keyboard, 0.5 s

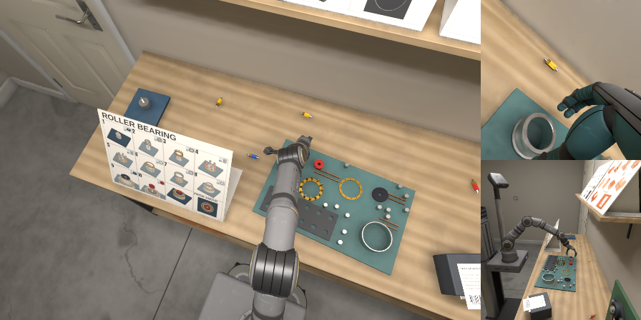R 145 926 385, 0 100 0, 56 0 83, 64, tips 13 1 105, 18 77 105, 3 77 105. Base. Camera 1871, -5 93 36, 100 5 0

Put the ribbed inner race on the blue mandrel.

> f17 w3
